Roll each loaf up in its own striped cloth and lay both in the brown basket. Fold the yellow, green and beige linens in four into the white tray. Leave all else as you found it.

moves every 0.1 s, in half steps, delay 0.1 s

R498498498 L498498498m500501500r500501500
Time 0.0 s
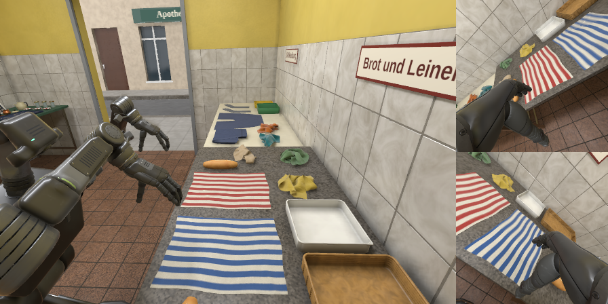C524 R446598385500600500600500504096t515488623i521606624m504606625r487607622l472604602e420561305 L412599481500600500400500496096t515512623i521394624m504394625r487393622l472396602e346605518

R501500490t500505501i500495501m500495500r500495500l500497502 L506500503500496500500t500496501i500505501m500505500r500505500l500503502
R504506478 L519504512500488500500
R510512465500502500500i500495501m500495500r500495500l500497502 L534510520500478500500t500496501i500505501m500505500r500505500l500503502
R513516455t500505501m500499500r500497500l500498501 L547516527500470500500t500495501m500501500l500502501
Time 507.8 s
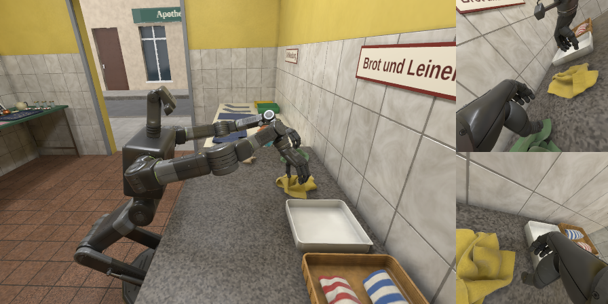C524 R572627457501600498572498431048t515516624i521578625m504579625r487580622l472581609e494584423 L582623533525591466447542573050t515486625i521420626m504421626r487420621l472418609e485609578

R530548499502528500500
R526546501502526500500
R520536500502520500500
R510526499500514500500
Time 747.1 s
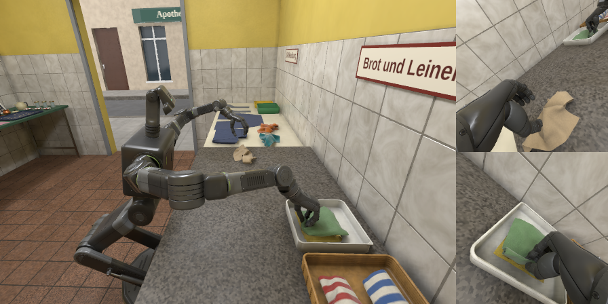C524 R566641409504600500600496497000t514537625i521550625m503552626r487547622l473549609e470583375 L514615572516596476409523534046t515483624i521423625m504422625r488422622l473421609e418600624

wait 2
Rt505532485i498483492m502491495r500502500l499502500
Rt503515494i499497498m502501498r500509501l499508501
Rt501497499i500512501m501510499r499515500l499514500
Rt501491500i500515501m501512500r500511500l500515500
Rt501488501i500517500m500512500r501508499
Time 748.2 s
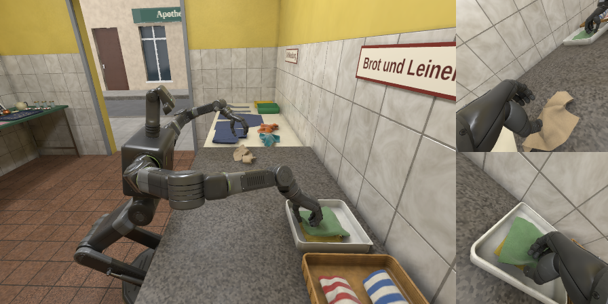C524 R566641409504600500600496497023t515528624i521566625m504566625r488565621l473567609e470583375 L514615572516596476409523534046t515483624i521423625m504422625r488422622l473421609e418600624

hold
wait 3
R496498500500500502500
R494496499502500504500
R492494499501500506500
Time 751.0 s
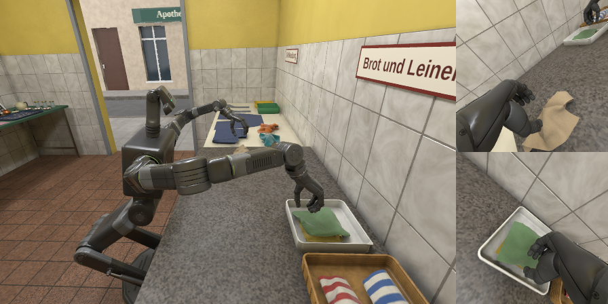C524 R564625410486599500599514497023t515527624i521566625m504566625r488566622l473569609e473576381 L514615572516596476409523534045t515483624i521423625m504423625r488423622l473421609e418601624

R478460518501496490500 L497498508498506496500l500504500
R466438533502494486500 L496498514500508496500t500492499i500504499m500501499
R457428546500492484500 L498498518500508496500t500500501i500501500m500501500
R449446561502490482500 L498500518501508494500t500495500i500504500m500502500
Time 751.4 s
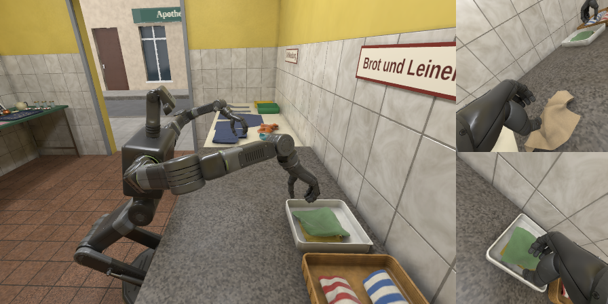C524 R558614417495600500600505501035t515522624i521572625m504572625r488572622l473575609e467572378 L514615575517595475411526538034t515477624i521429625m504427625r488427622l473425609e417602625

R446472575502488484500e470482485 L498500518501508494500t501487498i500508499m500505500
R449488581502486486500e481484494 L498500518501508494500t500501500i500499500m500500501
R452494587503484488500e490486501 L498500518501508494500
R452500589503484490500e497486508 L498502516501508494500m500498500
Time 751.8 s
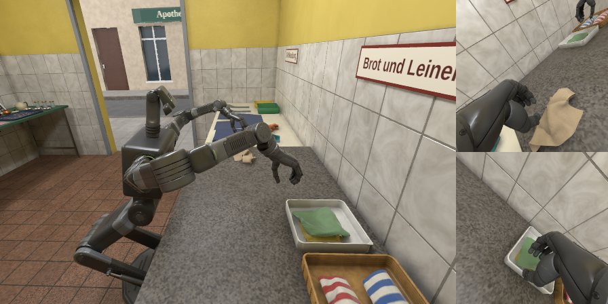C524 R548610434506600502599493511035t515522624i521572625m504572625r488573622l473575609e462569376 L514616579520594474415530543031t515475624i521430625m504428626r488427622l473425609e415603625

R454500591503484490500e504484515 L498502514501510494500
R458498592503486490500e510484519 L498502514500510496500
R458498592503486490500e513482526 L498502516500508496500
R460500590503486490500e517480532 L498504514501508494500
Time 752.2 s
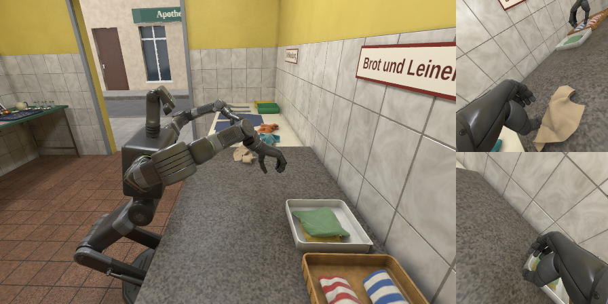C524 R539610454513599504597486522035t515522624i521572625m504572625r488573622l473575609e464565380 L514617582521594473419533549035t515479624i521428625m504428625r488427622l473425609e414604625

R462498590503486490500e518478536 L500504514501508494500
R462496590503486492500 L499504512501508494500
R462498592503486492500 L499504512501508494500
R464500593503488490500 L499502510501510494500
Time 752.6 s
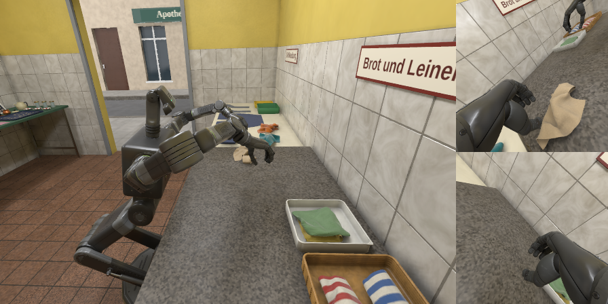C524 R531610474519598508593479531035t515522624i521572625m504572625r488573622l473575609e468560389 L514618586524593472424536554035t515479624i521428625m504428625r488427622l473425609e413604625

R464500593503488490500e524480557 L499504510500510496500
R464500591503486490500e522480561 L501506508500508496500
R464498591505486490500e521484563 L501506510499508494500
R464504591505486490500e525490565 L501508508499510494500
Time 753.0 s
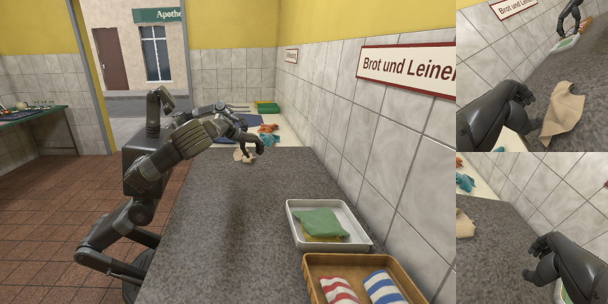C524 R524610494525596512588472539035t515522624i521572625m504572625r488573622l473575609e473556402 L515620588525592470429539559035t515479624i521428625m504428625r488427622l473425609e413604625

R466510591505486492500e527496567 L501514508498508496500
R468516591507486493500e526502571 L503516508498508496500
R468522591507486493500 L503518508498508496500
R468526589505486492500 L505520509501510494500
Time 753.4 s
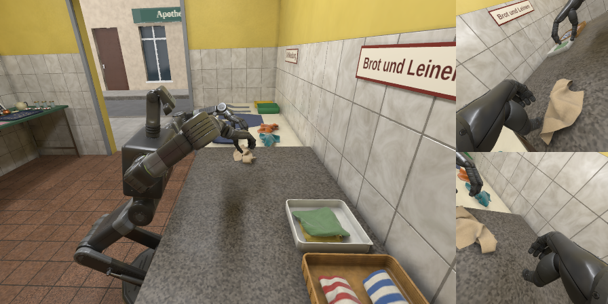C524 R517614515529594518581466547035t515522624i521572625m504572625r488573622l473575609e479556417 L516624590526591467434542563035t515479624i521428625m504428625r488427622l473425609e414605625

R469528585505488492500 L505522509501510494500
R471534585505488492500 L503524506498508496500
R473536586507488493500 L505526507498508496500
R473540586507486493500 L506526505500508496500
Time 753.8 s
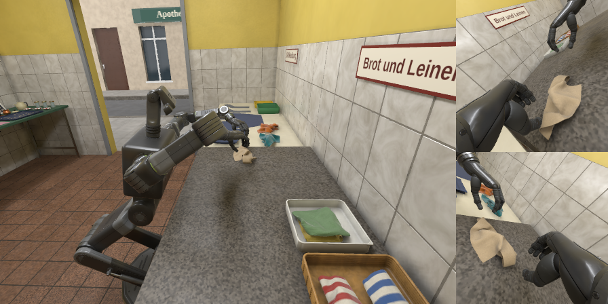C524 R511622534532592524575460553035t515522624i521572625m504572625r488573622l473575609e484561433 L517629592527589465440545567035t515479624i521428625m504428625r488427622l473425609e416605625

R473540582505486492500e528560572 L506524505500508496500
R476538576505488492500e533580562 L506522503498508496500
R478534568505490492500e532590554 L506520503498506496500e510500499
R484526553505492494500e522580541 L504514502500504496500e508498499
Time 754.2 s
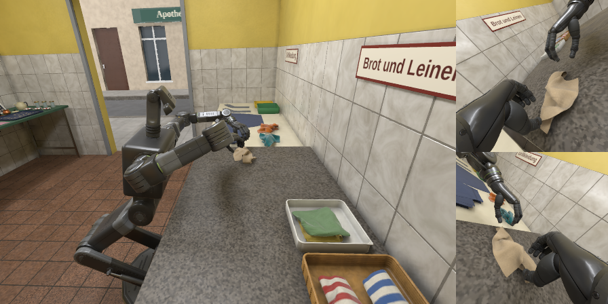C524 R506630551534589530568455558035t515522624i521572625m504572625r488573622l473575609e490577447 L519635594528588462445547570035t515479624i521428625m504428625r488427622l473425609e418604625

R488518535e513558530 L500508500
R494508515502498498500e506534517 L498504498500502500500
R496502504e503516506 L498500498
hold
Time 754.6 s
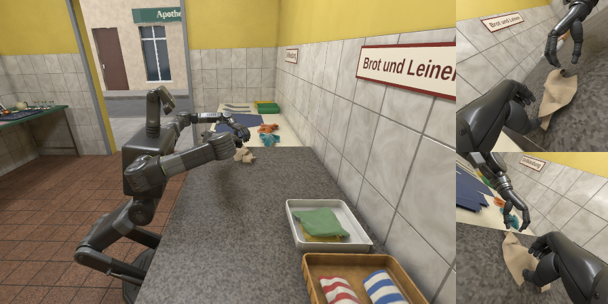C524 R505633556535588532566453559035t515522624i521572625m504572625r488573622l473575609e492585450 L519637594528588462447547570035t515479624i521428625m504428625r488427622l473425609e419604624

hold
hold
hold
L498502500
L498508500500498498500
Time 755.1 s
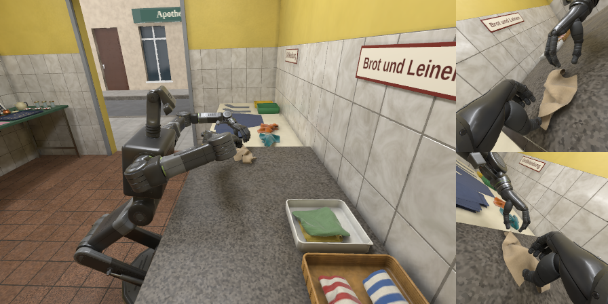C524 R505633556535588532566453559035t515522624i521572625m504572625r488573622l473575609e492585450 L519637594528588462447547570035t515479624i521428625m504428625r488427622l473425609e419604624

L498514500500494498500
L498518500502494500500
L500516498502494500500
L502512496500494500500
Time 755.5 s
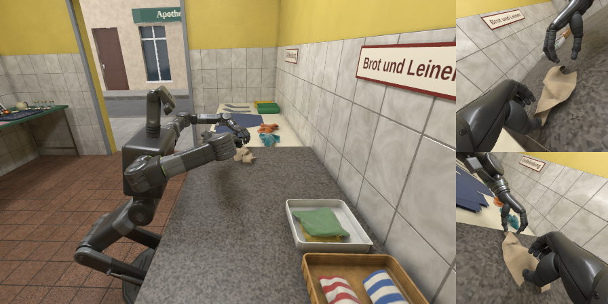C524 R505633556535588532566453559035t515522624i521572625m504572625r488573622l473575609e492585450 L520641594530588464444547568035t515479624i521428625m504428625r488427622l473425609e418605625

L507508491
L512504485
L510500483
L505498489
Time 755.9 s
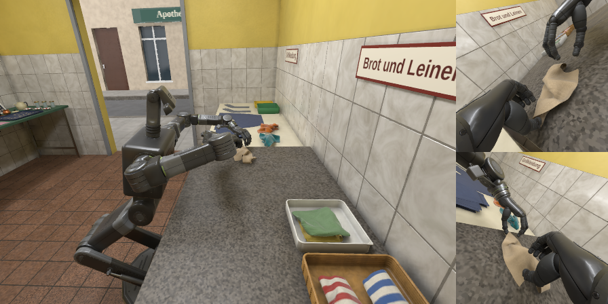C524 R505633556535588532566453559035t515522624i521572625m504572625r488573622l473575609e492585450 L522643592530588464443547567035t515479624i521428625m504428625r488427622l473425609e419605624

L501496494
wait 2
Lt500497500i500502500m500502500r500504500l500503500
L498498496t500495500i500504500m500505500r500506500l500505500
Lt500495500i500504500r500506500l500505500
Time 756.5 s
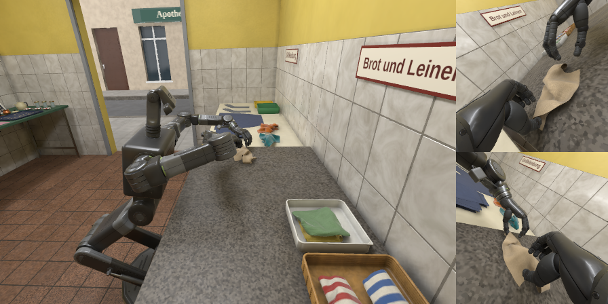C524 R505633556535588532566453559035t515522624i521572625m504572625r488573622l473575609e492585450 L522642592530588464443547567033t515477624i521429625m504429625r488429622l473427609e420605624

Lt500496500i500504500m500505500r500506500l500505500
Lt500496500i500504500m500505500r500506500l500505500
Lt500496500i500504500m500505500r500506500l500505500
Lt500496500i500504500m500505500r500506500l500505500
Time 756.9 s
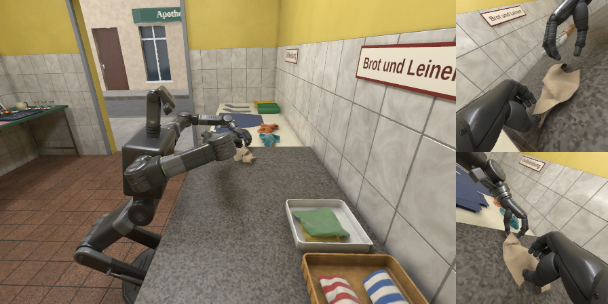C524 R505633556535588532566453559035t515522624i521572625m504572625r488573622l473575609e492585450 L522643591530588464443547567022t515472624i521434625m504436625r488437622l473433609e420605624

Lt500496500i500505500m500505500r500506500l500505500
Lt500496500i500505500m500505500r500506500l500505500
Lt500496500i500505500m500505500r500506499l500505500
Lt500496500i500505500m500505500r500506499l500505500
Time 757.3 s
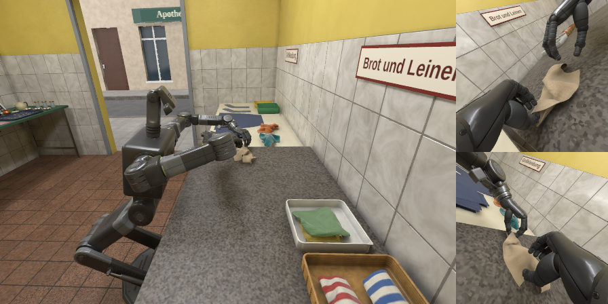C524 R505633556535588532566453559035t515522624i521572625m504572625r488573622l473575609e492585450 L522643591530588464443547567011t515467624i521440625m504442625r488445622l472440609e420605624

Lt500496500i500505500m500505500r500506500l500505500
Lt500496500i500505500m500505500l500505500
Lt500495500i500505500m500505500r500504500l500505500
Lt500495500i500505500m500505500l500505500
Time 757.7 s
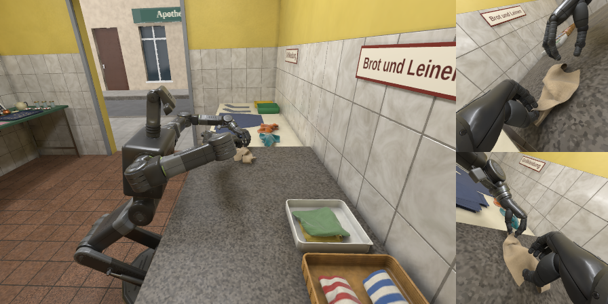C524 R505633556535588532566453559035t515522624i521572625m504572625r488573622l473575609e492585450 L522643591530588464443547567000t515462624i521446626m504448625r488451622l472446609e420605624

Lt500495500i500506499m500505500l500505500
Lt500493499i500507498
Lt500493499i500506498
Lt501483494i499510496m501505497
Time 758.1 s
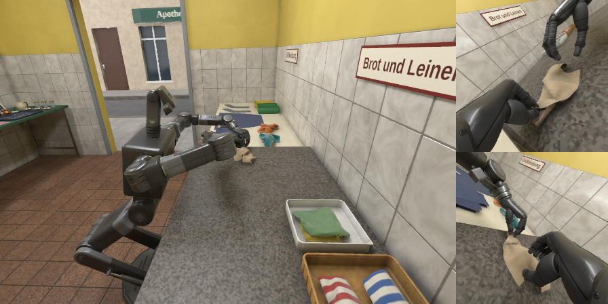C524 R505633556535588532566453559035t515522624i521572625m504572625r488573622l473575609e492585450 L522643591530588464443547567000t515461626i521448626m503451626r488453622l472451609e420605624

Lt503471487i498517493m501509495
Lt505461479i497523489m502511493
L500498498t505463480
Lt505463480
Lm503510495
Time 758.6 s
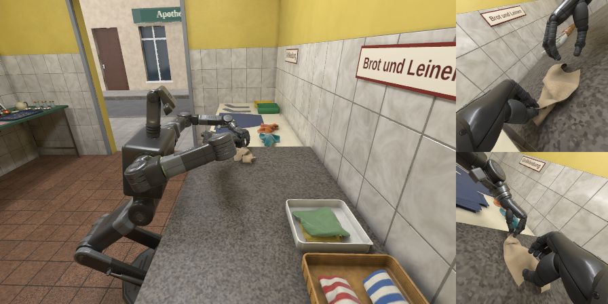C524 R505633556535588532566453559035t515522624i521572625m504572625r488573622l473575609e492585450 L522643592530588464443547567000t515459625i522449626m502453625r488453622l472452609e420605624

L498498496
hold
L498500496
hold
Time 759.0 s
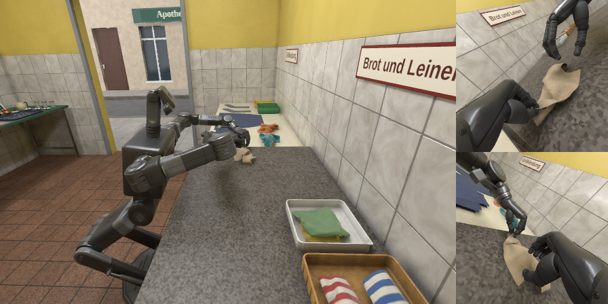C524 R505633556535588532566453559035t515522624i521572625m504572625r488573622l473575609e492585450 L523643591530588464443547567000t515459625i522449626m503453626r488453622l472452609e420605624

hold
L498498496
hold
hold
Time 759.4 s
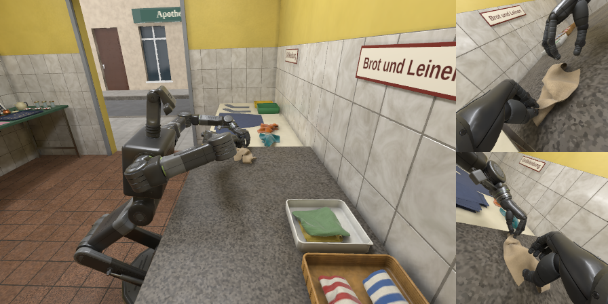C524 R505633556535588532566453559035t515522624i521572625m504572625r488573622l473575609e492585450 L523643591530588464443547567000t515459625i522449626m503453626r488453622l472452609e420605624

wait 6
L496488498500498498500
L492476499500496498500
L488464501500492498500
L484458500500490500500
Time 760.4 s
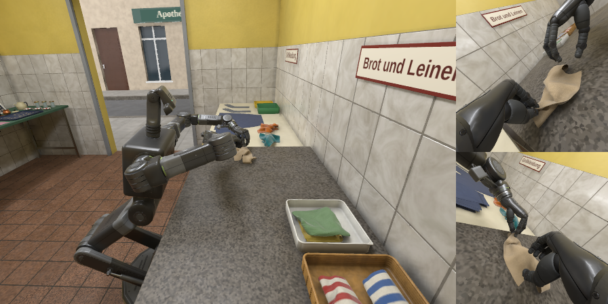C524 R505633556535588532566453559035t515522624i521572625m504572625r488573622l473575609e492585450 L522640591532588465441548565000t515459625i522449626m503453626r488453622l472452609e417605625

L480456498498490498500
L478458498498488498500
L476460497498486498500
L476462495500486500500
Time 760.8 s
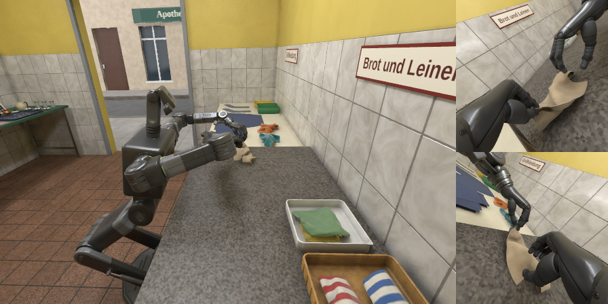C524 R505633556535588532566453559035t515522624i521572625m504572625r488573622l473575609e492585450 L518631591536587467436549560000t515459625i522449626m503453626r488453622l472452609e410606625

L474464495500484500500
L474468495498484498500
L476476497498488498500
L482484498500492500500e480510500
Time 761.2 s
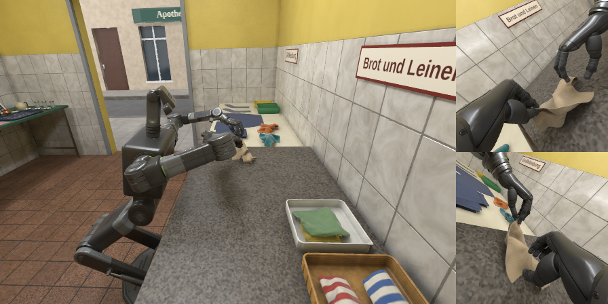C524 R505633556535588532566453559035t515522624i521572625m504572625r488573622l473575609e492585450 L513625591540587471431550552000t515459625i522449626m503453626r488453622l472452609e402608624

L490492497e492508501
Le498504502
hold
L498496498
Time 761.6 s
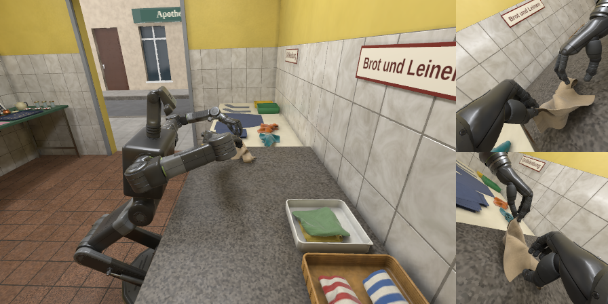C524 R505633556535588532566453559035t515522624i521572625m504572625r488573622l473575609e492585450 L512624591540587471430550551000t515459625i522449626m503453626r488453622l472452609e401609624

hold
hold
hold
hold
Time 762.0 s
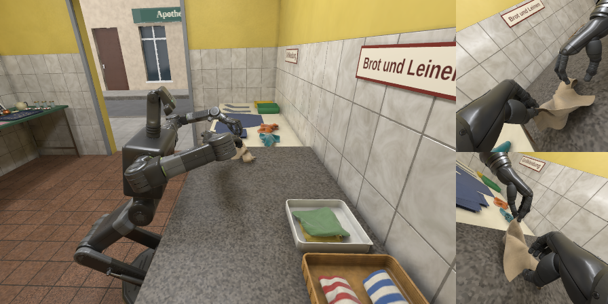C524 R505633556535588532566453559035t515522624i521572625m504572625r488573622l473575609e492585450 L512624591540587471430550551000t515459625i522449626m503453626r488453622l472452609e402609624

hold
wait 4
R494498503502502500500t500502500r500498500l500498500
R489498509502504500500t501507499i500497500m500498500e500520518
R485498512504508500500t500501500i500498500e499528526
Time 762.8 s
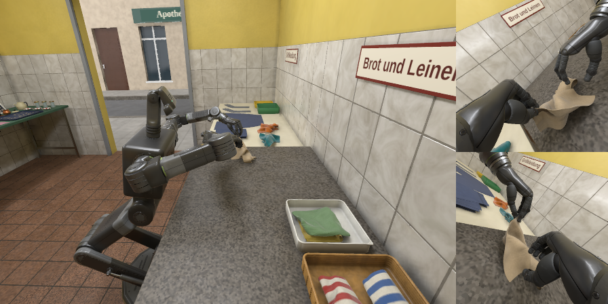C524 R504633557535588532566453558034t515523624i521572625m504572625r488572622l472574609e492587452 L512624591540587471430550551000t515459625i522449626m503453626r488453622l472452609e402608624

R484500514504510500500e499530528
R484504514504510500500e497528532
R486504515506510501500t500499500e497530528
R487504513506510501500e495530530
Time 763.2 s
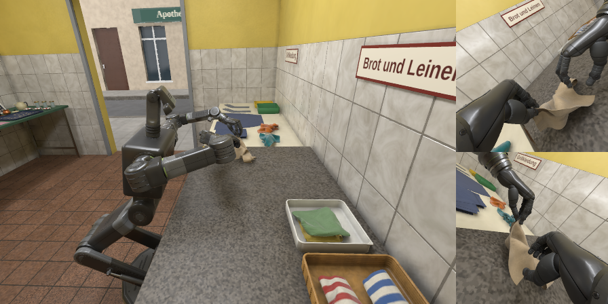C524 R501634560536587532571452552032t515524624i521570625m504571625r488571621l472573609e492593457 L512624591540587471430550551000t515459625i522449626m503453626r488453622l472452609e402608624

R487506511504510500500e495530528
R491508511504510500500
R493510511506512503500
R495510508506512501500
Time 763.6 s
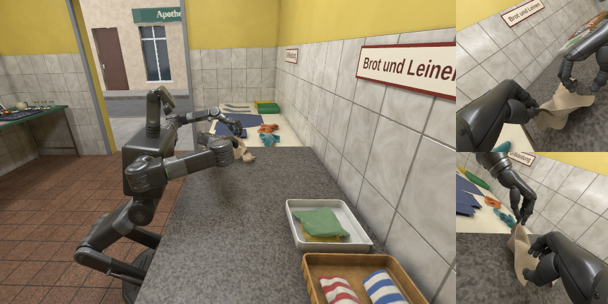C524 R499636563538587532575451544032t515524624i521570625m504571625r488571621l472573609e490598462 L512624591540587471430550551000t515459625i522449626m503453626r488453622l472452609e402608624

R493512507504510500500
R497518506502506500500
R500524504502504500500e497532512
R504526502e499548506
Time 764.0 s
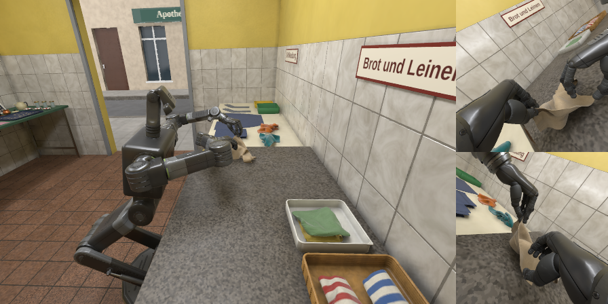C524 R499639565539586532578450538032t515524624i521570625m504571625r488571621l472573609e489602466 L512624591540587471430550551000t515459625i522449626m503453626r488453622l472452609e402608624

R506526503e497540506
R514516504 Le500504500
R520506504
R520500502
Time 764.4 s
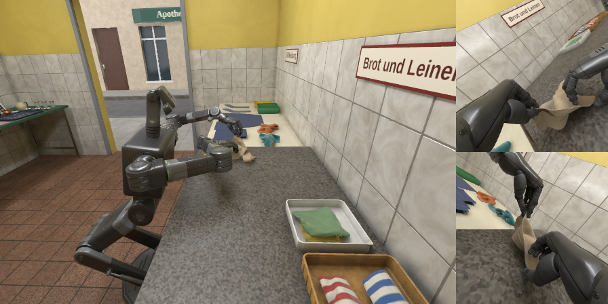C524 R501644566539586532578450538032t515524624i521570625m504571625r488571621l472573609e490607466 L512624591540587471430549551000t515459625i522449626m503453626r488453622l472452609e402609624

R514496500
hold
hold
hold
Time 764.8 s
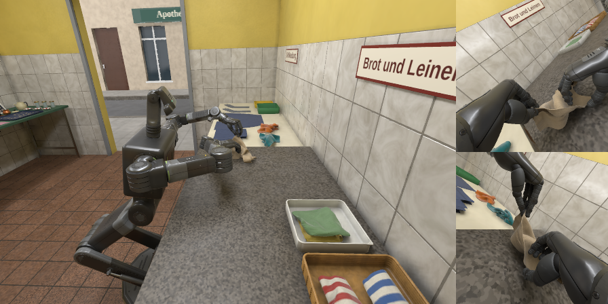C524 R504644566540586532578450538032t515524624i521570625m504571625r488571621l472573609e490607465 L512624591540587471430550551000t515459625i522449626m503453626r488453622l472452609e402609624

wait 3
L496492498
R496498500 L496488500
R494498499 L494482499
R492500499 L492478499498500498500
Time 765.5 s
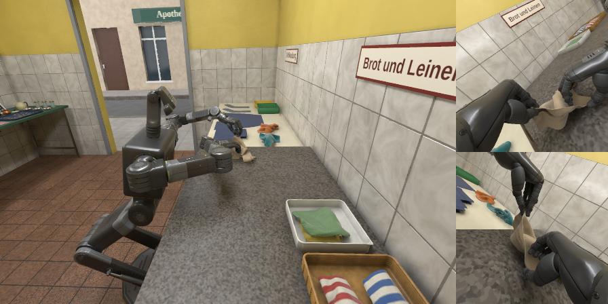C524 R504644567540586532578450538032t515524624i521570625m504571625r488571621l472573609e490607466 L512623591540587471430549551000t515459625i522449626m503453626r488453622l472452609e402609624

R494500499 L490476497
L490478497
R500498502 L492484497
L494488497
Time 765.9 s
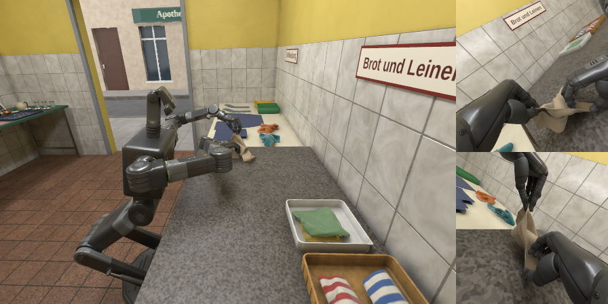C524 R503645567540586532578450538032t515524624i521570625m504571625r488571621l472573609e489607466 L510619591541586471430551551000t515459625i522449626m503453626r488453622l472452609e401609624

L496492498
Rt500499500
hold
hold
R498498498504500502500
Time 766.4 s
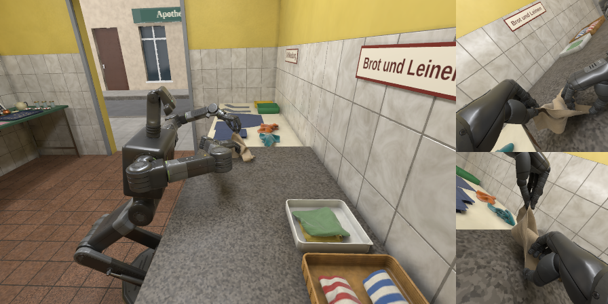C524 R503645567540586532578450538031t515524624i521570625m504571625r488571621l472573609e489607466 L510618591541586471430551551000t515459625i522449626m503453626r488453622l472452609e401609624

R498496500506502505500
R498496500510504505500
R496496500511506505500
R496496500511506505500
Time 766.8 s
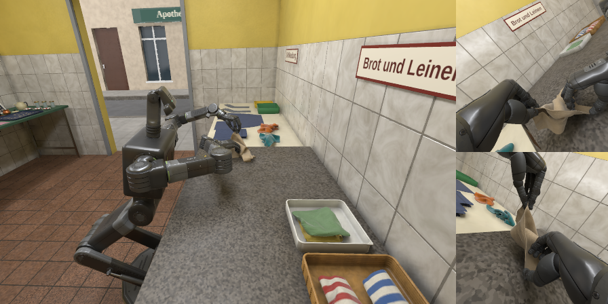C524 R503644568537585536581451533032t515523624i521570625m504571625r488571621l472573609e489609466 L510618591541586471430551551000t515459625i522449626m503453626r488453622l472452609e401609624

R498496500511506505500
R498496500511506505500
R498496500511506505500
R498498500511506505500
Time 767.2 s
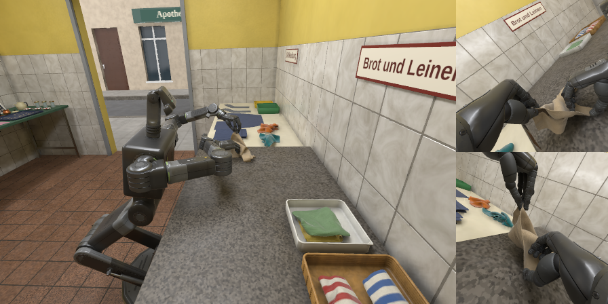C524 R503644568535584542584452525032t515523624i521570625m504571625r488571621l472573609e489611466 L510618591541586471430551551000t515459625i522449626m503453626r488453622l472452609e401609624

R498498500512506503500
R498498500512506503500
R498498502511506505500e495500506
R498498502511506505500e495492506 Le500504500
